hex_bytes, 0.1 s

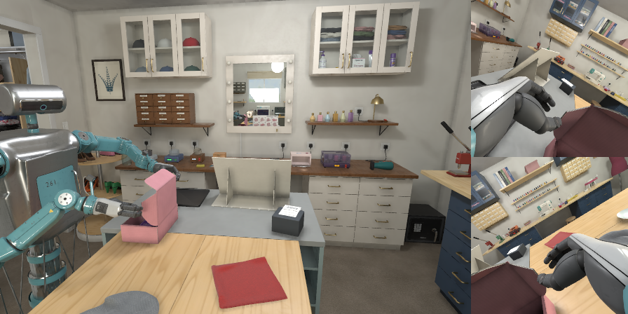R -369 401 916, 62 36 70, 73 5 -68, 23, tips 16 28 124, 21 66 125, 4 66 125. L -324 401 1282, 43 36 -83, -88 -5 -48, 24, tips 15 -27 124, 21 -66 125, 4 -66 125. Base. Camera 585, 0 22 97, 100 1 0

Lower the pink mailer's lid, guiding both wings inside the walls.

8267E18448128C6824C0B8008008008008008008008008008298188537FD8C97CAC03800800800800800800800800800800800800
